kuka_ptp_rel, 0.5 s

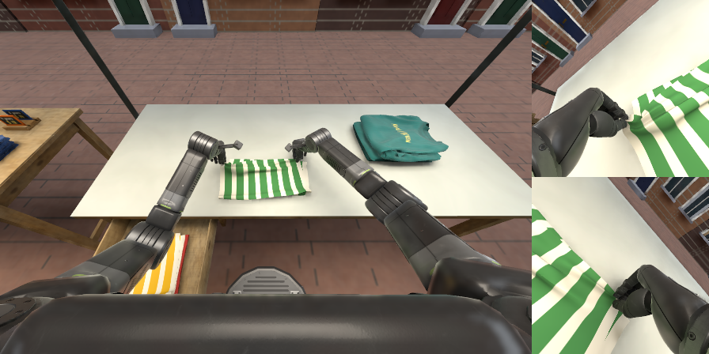R joints 51 19 -54 57 39 -51 17, 627 -143 817, -3 -1 -100, 96 26 -3, 0, tips 14 38 125, 20 52 126, 3 50 126, -13 47 121, -28 49 109. L joints 31 15 -24 88 8 -77 29, 564 186 869, 0 0 -100, -99 -11 0, 0, tips 15 -44 124, 22 -54 127, 4 -45 123, -12 -47 122, -28 -49 109. Torso joints 364. Base. Head 0 54. Camera 67 0 1446, 58 0 -81, 0 -100 0

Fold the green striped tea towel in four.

R: PTP_REL {A1 -1.60, A2 4.36, A3 -0.49, A4 11.81, A5 -5.04, A6 -6.23, A7 11.37}
L: PTP_REL {A1 -0.07, A2 0.05, A3 0.02, A4 0.22, A5 0.00, A6 -0.10, A7 0.02}
L: GRIP(0.4)
